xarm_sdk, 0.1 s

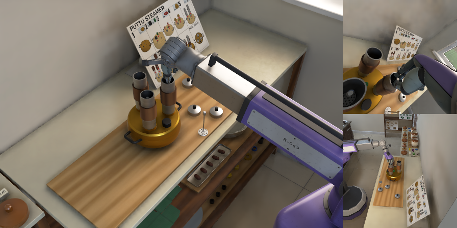R 731 203 273, 2 -2 -100, 91 -42 3, 7, tips 14 36 122, 24 56 122, 6 58 124, -8 30 73, -18 31 65. Base. Camera -201 689 1148, 62 -33 -71, -48 -88 -1
arm.set_servo_cartesian([731.0, 203.0, 273.1, 178.4, 0.5, 64.9])
arm.set_gripper_position(63)
arm.move_thumb(14.5, 35.5, 122.3)
arm.move_index(23.8, 56.4, 121.6)
arm.move_middle(6.2, 58.5, 124.1)
arm.move_ring(-8.2, 30.2, 72.5)
arm.move_little(-17.6, 31.0, 64.7)
base.move(0.0, 0.0, 0.0)

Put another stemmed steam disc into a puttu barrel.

arm.set_servo_cartesian([731.5, 203.3, 276.6, 178.4, 0.5, 64.9])
arm.set_gripper_position(88)
arm.move_thumb(14.5, 34.2, 122.3)
arm.move_index(23.8, 59.4, 122.6)
arm.move_middle(6.2, 60.4, 124.0)
arm.move_ring(-8.5, 30.4, 72.0)
arm.move_little(-17.2, 31.2, 65.3)
base.move(0.1, 0.0, 0.0)
